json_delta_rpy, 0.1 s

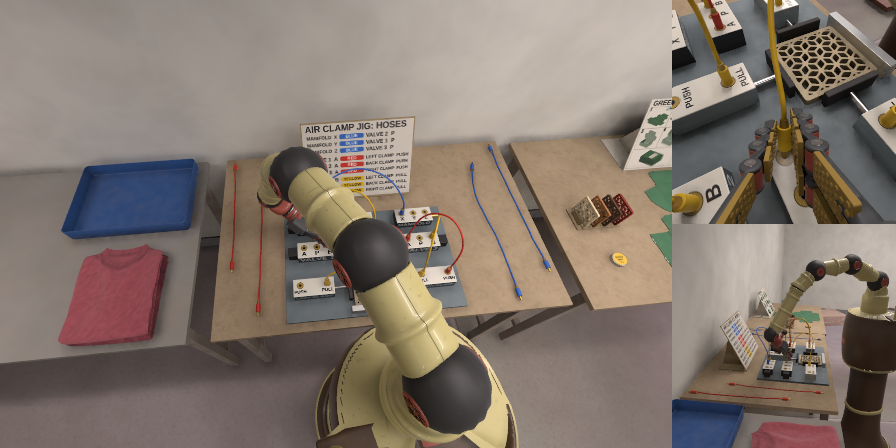R 554 34 92, -43 -60 -67, -81 58 0, 14. Base. Camera 47 176 1108, 49 -15 -86, -29 -96 0

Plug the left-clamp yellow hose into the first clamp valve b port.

{"arm": {"position": {"x": -0.3, "y": -0.3, "z": 0.2}, "grip": 0.00}}
